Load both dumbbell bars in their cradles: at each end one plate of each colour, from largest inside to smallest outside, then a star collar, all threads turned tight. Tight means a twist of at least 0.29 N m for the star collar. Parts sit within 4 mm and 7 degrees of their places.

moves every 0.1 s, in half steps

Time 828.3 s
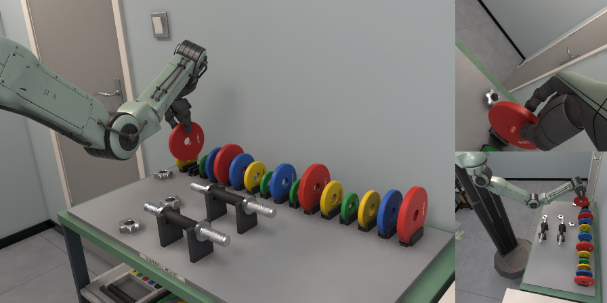C519 R459591577520595522428499570008t521541648i531569650m501566649r487552568e432566475

R480496402
R490504396t499539481m497484492
R501510395t498539482i495482492m495485493
R509518397
R515520400m498482491
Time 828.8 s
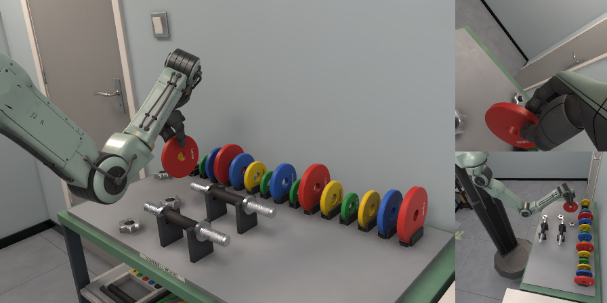C519 R456593551521595522428499570009t520541648i530568649m508568650r487552568e428581457

R515520407
R516520414
R516524432
R518528451
R517526471
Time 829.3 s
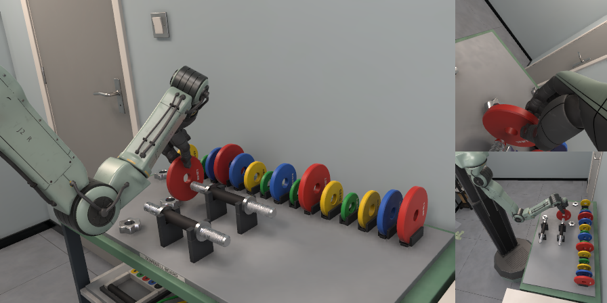C519 R462602528520595522428499570008t519540648i529568649m513568650r487552568e425588443

R513520482t502539482i498483493m494482490
R507506490
R501496494
Rm497480488
hold
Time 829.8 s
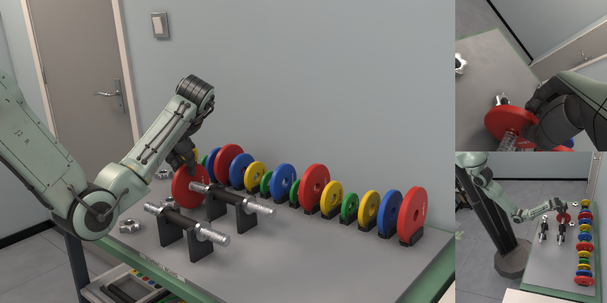C519 R464605526520596521428499570009t518541648i530568649m507569650r487552568e425589441

hold
Rm503480488
hold
R497490496
Rm495483491
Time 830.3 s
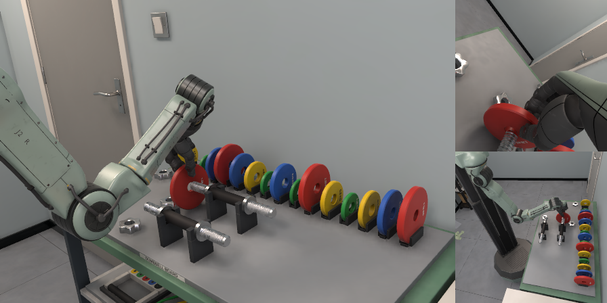C519 R464605526520596521428500570008t520540649i531568649m512567649r487552568e425589441

hold
hold
R500490500504496502500i497483493m497481490
R504486502506494505500
R510486494504496504500
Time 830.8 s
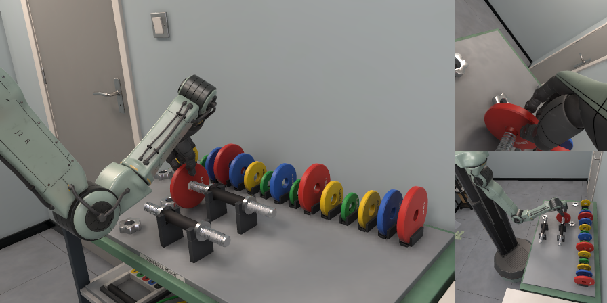C519 R464605526518595524427496568008t520540648i531568650m502567649r487552568e426589441

R514490485m504480489
R522492475
R528492467
R539496457t500539482i496482492m497483491
R546496454
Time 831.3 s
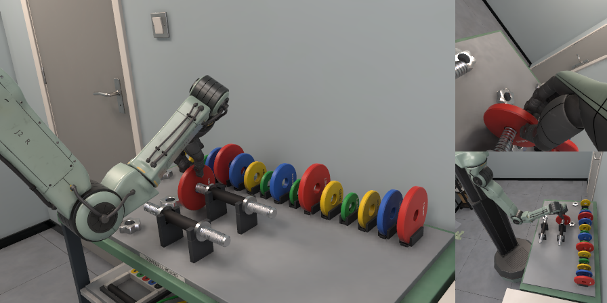C519 R471604520517595525426495567008t520540649i532568650m512568649r487552568e429588438

R540496460
R530496468
R516496481
hold
Rt502539482i496484493m494481490
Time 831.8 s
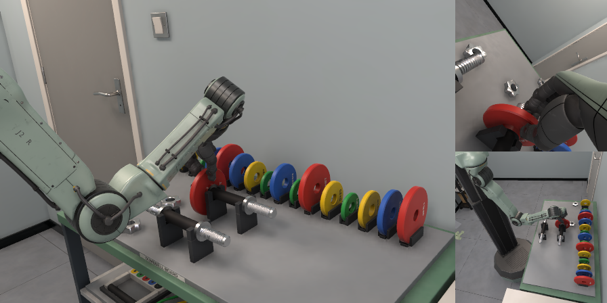C519 R478604513517595525426495567008t520540648i532568649m512568650r487552568e432588436

R498496499500500500500
hold
R500502500t502530488i497488495m499485492
Rt501511497i499496499m501494498
Rt501500500i501500500m501500500
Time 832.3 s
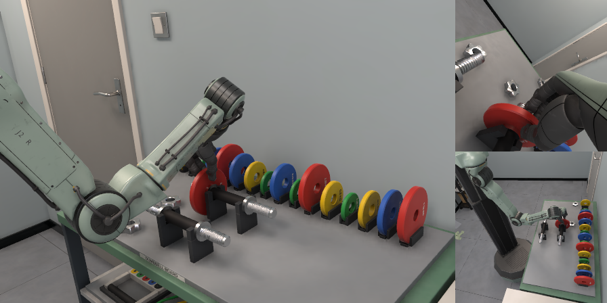C519 R478604513517595525426495567009t519540648i530568650m508569650r487552568e432588436

Rt500499500i501500500m501501500
Ri500501500
Rt500500499m500501500
Rt500498499i500503499m500503499
Rt500495499i500507499m500508499r500499503
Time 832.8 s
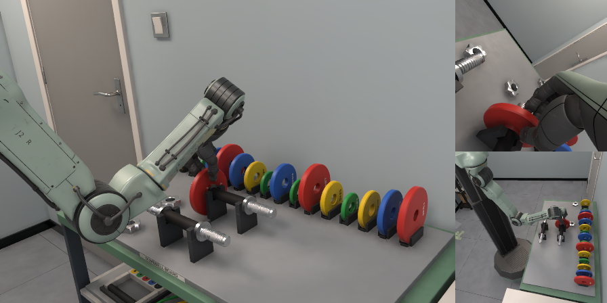C519 R478605513517595525426495567014t519537648i531571650m509571650r487552568e432588436

Rt501492500i500511500m500510500r500497507
Rt501495501i500508501r500497508
Rr500498507
Rm499501500r500500505
R500494500
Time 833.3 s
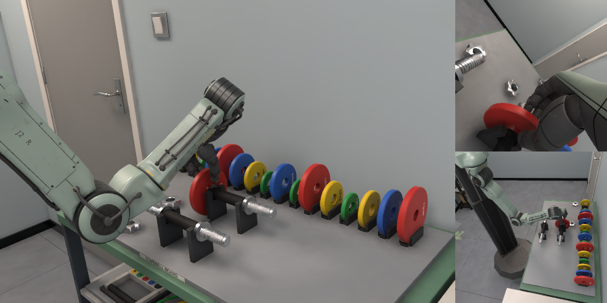C519 R478605513517595525426495567031t520531649i531581650m509581650r487548578e432588436

R500474500r500500502
R501452503
R506438523501500498500
R513436549503502495500
R519458577503502495500
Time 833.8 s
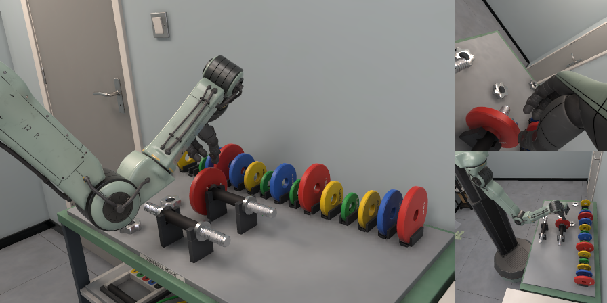C519 R479592519519595526426496568031t520531649i531581650m508581650r487548579e437584442

R525482598504502493500
R527496606504502493500
R527500606504502493500
R528500604504502491500
R526502600504502491500
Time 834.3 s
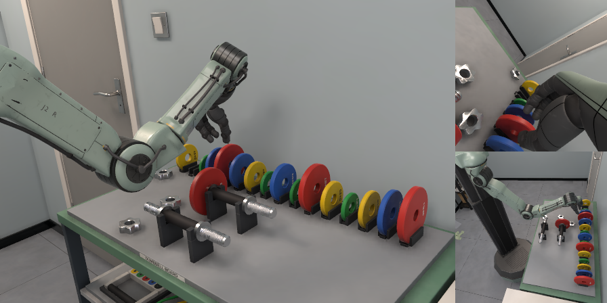C519 R487590547525593527427499569031t520531649i531581650m508581650r487548579e444572458

R522516585
R517534564504500496500
R511550537
R504560513
R502558501
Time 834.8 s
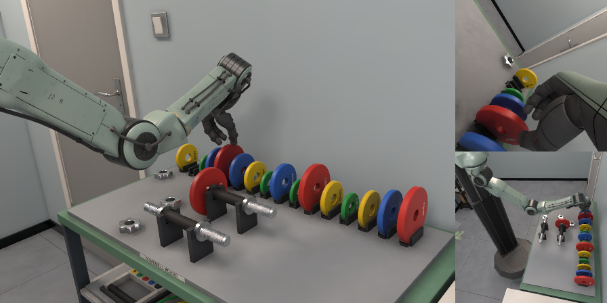C519 R490600562527592529428500569031t520531649i531581650m508581650r487548579e445566466

R499546497
R499526497
R501510498
hold
hold
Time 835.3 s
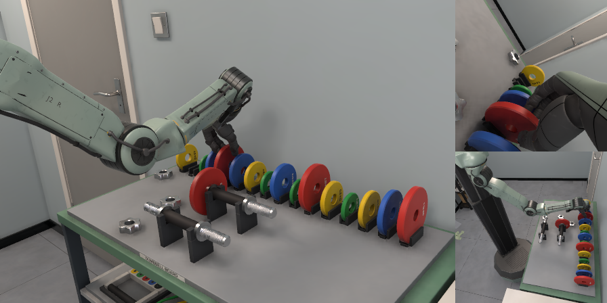C519 R491606562528591529428500569031t520531649i531581650m508581650r487548579e444568464

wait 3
R500500500
hold
hold
Rt500502500i499498500m500498500
Rt500506500i499494500m500495500
hold
Rt500505500i500494500m500495500
Rt500505500i500494500m500495500
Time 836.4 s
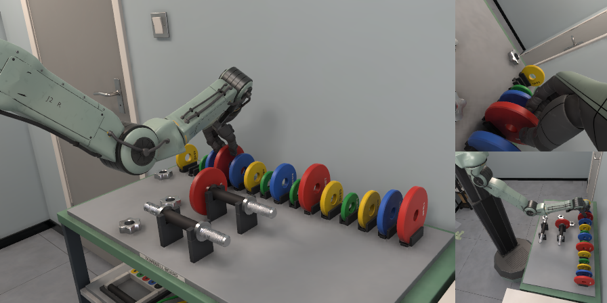C519 R491606562528591529428500569018t520537649i530574650m508575650r487548579e444568464

Rt500504500i500494500m500495500
Rt500505500i500494500m500495500
Rt500502500i500500499m500495500
Rt500507498i499495498m500497498
Rt502523492i498488496m500491495r500501497
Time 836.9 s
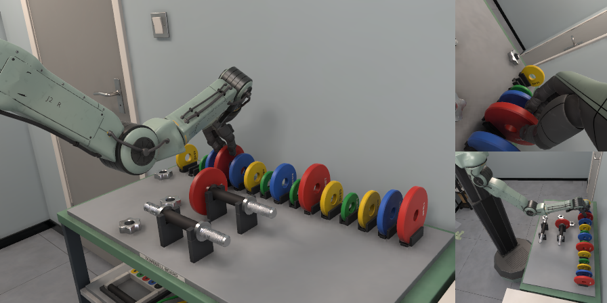C519 R490606562528591529428500569011t520540649i531570650m508571650r487548579e444568464

Rt504536484i497480493m499484491r500500496
Rt505540481i496478491m499481490
R500500500i496478490m498481490r500500497
Rr500500497
Rr500500497
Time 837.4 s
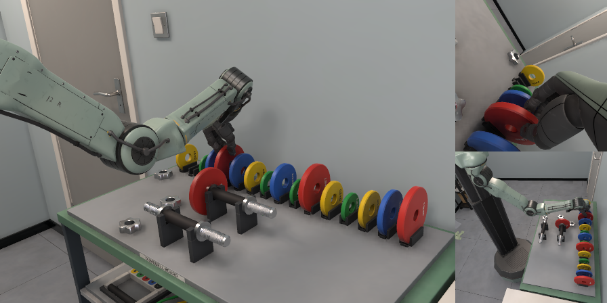C519 R491606562528591529428499569008t520542649i532569650m507570649r487549574e444567464

Ri494479491r500501497
Ri494479491r500501497
hold
Rr500501497
hold
hold
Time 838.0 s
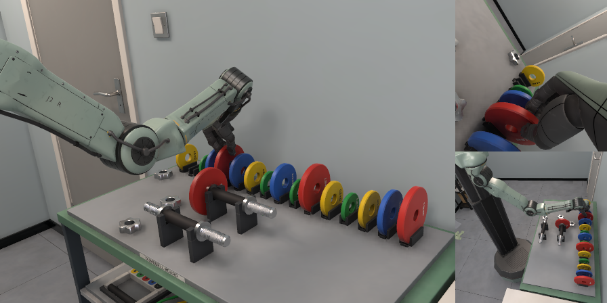C519 R490606562527592529428500569008t519542648i530569650m506570649r487550569e444567464

Ri497478491r500502499
R502496501
R500490500
R501484498
R501478498
R498472499
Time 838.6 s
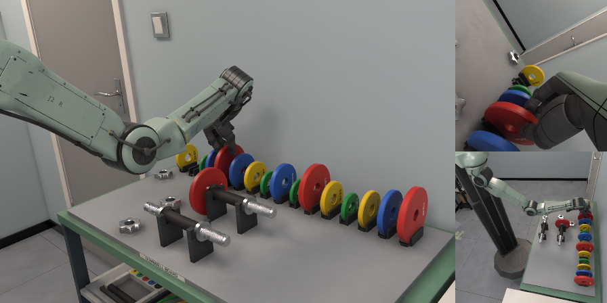C519 R491606562527592529428500569009t521542649i532569650m506569649r487552568e444567464

R498470499
hold
R497480496
hold
hold
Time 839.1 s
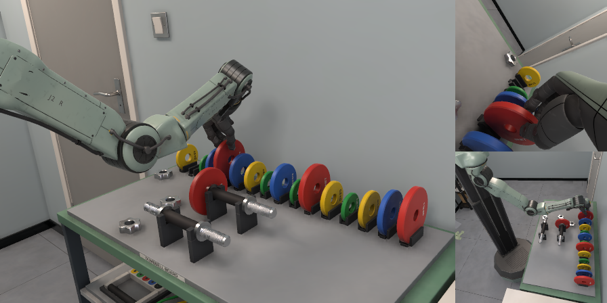C519 R491602562528592529428500569008t521542649i532569650m506569649r487552568e445567465

R497474496
R496454496
R480438486t503540481i494477490m501482491
R460438473
R436450459
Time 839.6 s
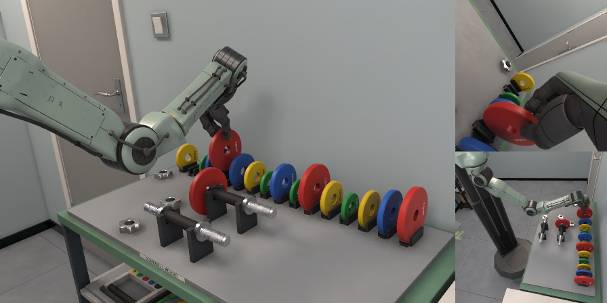C519 R487592560528591529428500569008t521542649i531569650m510569649r487552568e443568464

R420462451m496483492
R410472443500500500500
R409474441
R413478436
R416482431
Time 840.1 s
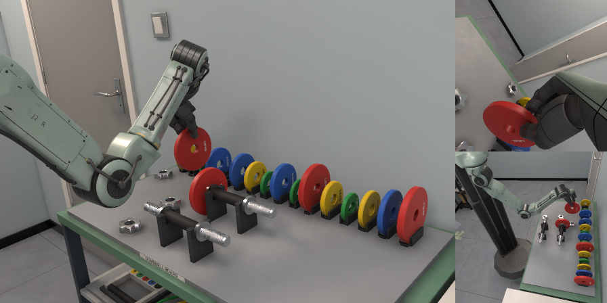C519 R466586546528591530428500569008t521541649i530569650m507569650r487552568e430581454

R425492422
R433502415
R442512410
R448518407
R454520405
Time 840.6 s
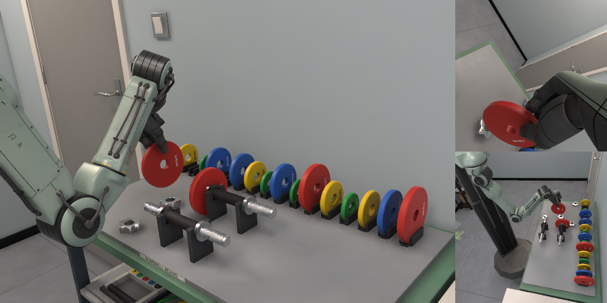C519 R447588521528591530428499569008t521541649i530569650m506569650r487552568e417593437

R456522404t502540481m500483491
R459524412
R466524425
R479534449
R492544471
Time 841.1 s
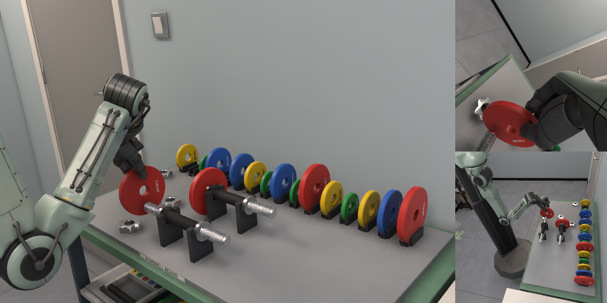C519 R438595501528591530428499569008t521541649i530569650m507569650r487552568e403598417

R499542488
R501530494t501540480
R500512496
hold
hold
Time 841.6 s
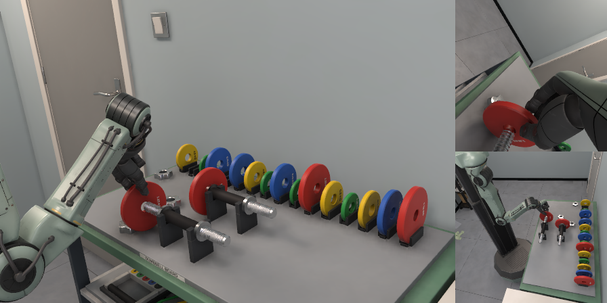C519 R438605499528591530428500569008t521541649i530569650m507569650r487552568e398599412

R498492499
hold
R499492497504496502500
R500490496504492504500t500540481
R504490491504494504500
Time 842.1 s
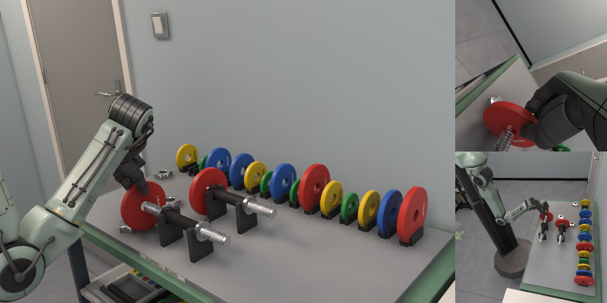C519 R437604499525591532426497567008t521541649i530569650m507569650r487552568e399599413

R513490484
R522492475
R529492470
R537494463
R542494456
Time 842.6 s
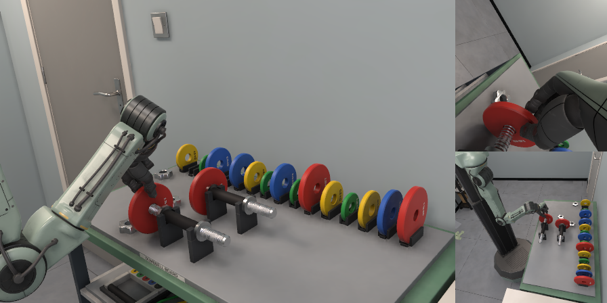C519 R444604492524591534425495566008t520541649i530569650m507569650r487552568e400599413

R539494459
R530492468
R513492482
hold
R499494497
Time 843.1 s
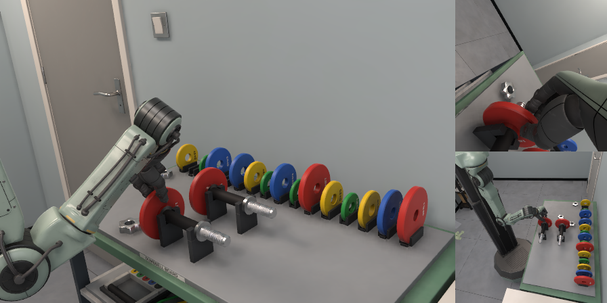C519 R451604486524591533425495566008t520541649i530569650m507569650r487552568e402599413

hold
Rt499540481i497478490
R499492497
R501498498t498523491i498487495m500491495
Rt500502500i497499500m500499500
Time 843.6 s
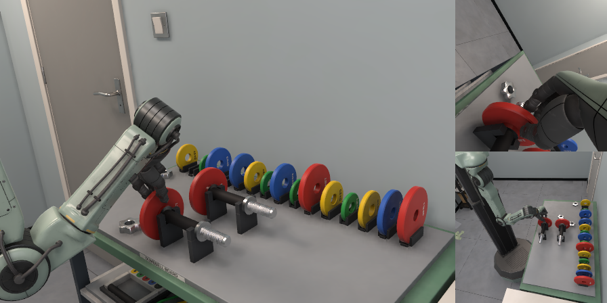C519 R451604486524591533425495566009t520541649i533568650m507569650r487552568e402599413

R499498497t501500500i498501500m500501500
Rt501500500i499501500
Rt500500499i499501499m500500499
Rt500500499m500501499
Rt500496500i499504500m499504500
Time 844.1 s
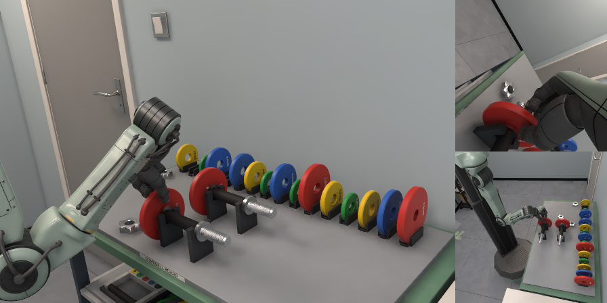C519 R451604486524591533425496566014t521539649i530572650m507571650r487552568e402598413

Rt499493500i500509500m500509500r500498505
Rt499492500i500509500m501510500r500497508
Rt499495500i501506500m502506500r500497508
Rt500498500i501502500r500499506
Rr500499504
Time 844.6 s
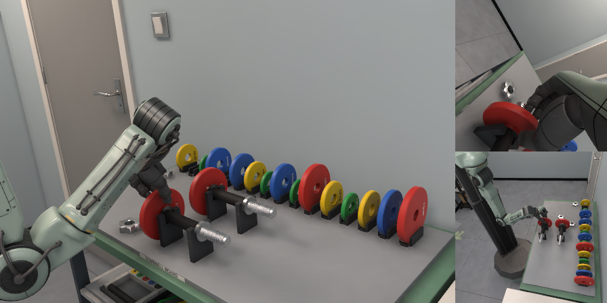C519 R451604485524591533425496566031t520531649i531581650m508581650r487549577e402599413

R500490500t500501500
R500468500r500500502
R503456504503506504500
R509460509507518508500
R512472515511528510500
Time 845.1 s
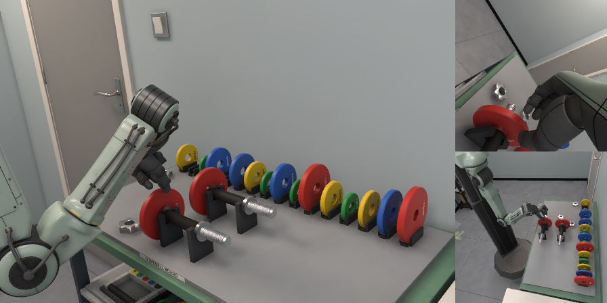C519 R452597486524591534428493569030t520532649i531581650m508581650r487549580e405598415

R512484517512532511500
R512492517512534511500
R512492517512534511500
R512492517512534511500
R514494516512534511500
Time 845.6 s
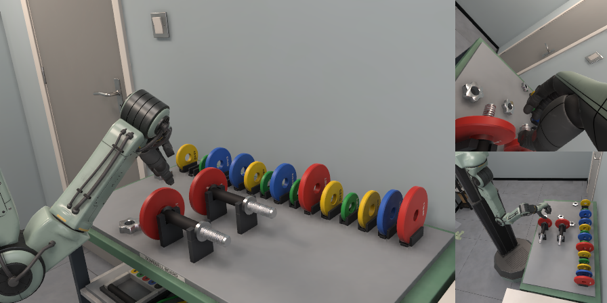C519 R456593491525590536458477587030t520532649i531581650m508581650r487549580e400599412

R513494518514532512500
R512492517515532510500
R512492515513534509500
R512494517512534511500
R512494517512532511500
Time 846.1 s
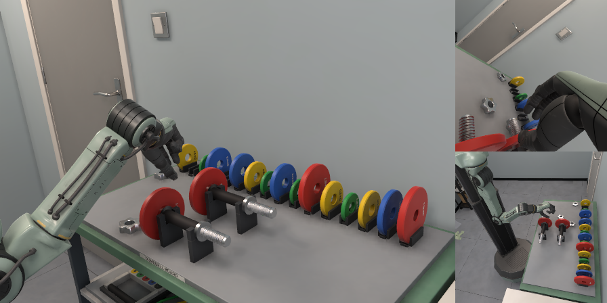C519 R459591496527588539490463592030t520532649i531581650m508581650r487549580e393599407

R512494515512532511500
R514492516512534511500
R514492516513534509500
R515494514513534509500
R518494513512532511500
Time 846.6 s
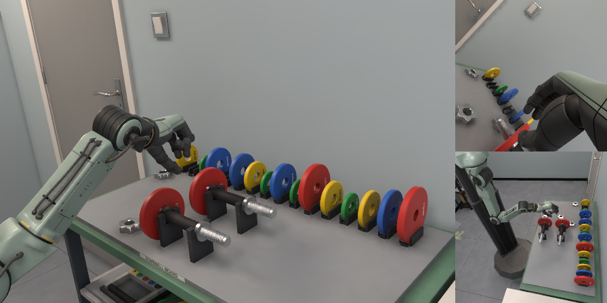C519 R463589501530587540524453585030t520532649i531581650m508581650r487549580e388598403

R523494512511532510500
R526494511511534510500
R529494508512534511500
R533494505510534512500
R539494502510534512500
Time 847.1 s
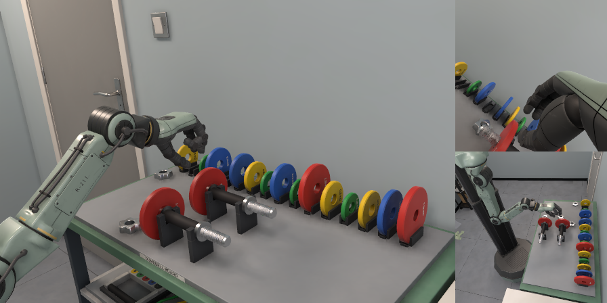C519 R471587503532586539554449567030t520532649i531581650m508581650r487549580e391599404

R548496497510534512500
R560496492510534512500
R574498481507534513500
R588500473505534512500
R597500468505534512500
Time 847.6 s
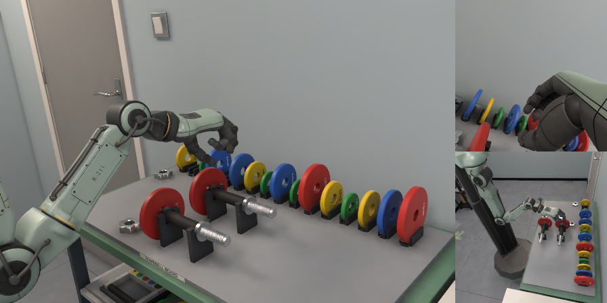C519 R490587500534587535578453541030t520532649i531581650m508581650r487549580e398599412

R599500467506534514500
R599498467506534514500
R599498467504534513500
R599498467504536513500
R599500467505536512500
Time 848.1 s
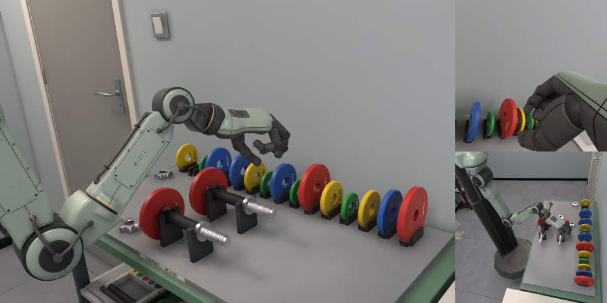C519 R517586491532590530593464511030t520532649i531581650m508581650r487549580e415596424

R599500467505534512500
R599500467504534513500
R599498467504534513500
R599498467504534513500
R599500467506534514500
